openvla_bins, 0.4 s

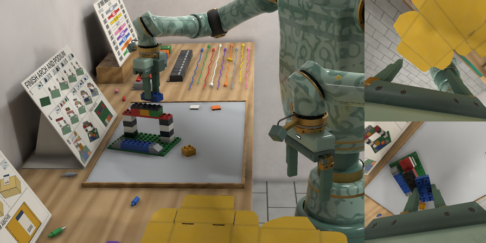R -93 -87 1777, 5 93 37, 56 -33 76, 31. L 256 124 1172, 5 93 37, -35 -33 88, 110. Base. Camera 736, -6 -93 -37

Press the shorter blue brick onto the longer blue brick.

89 157 78 127 103 118 48 128 128 128 128 128 128 255 128 128 128
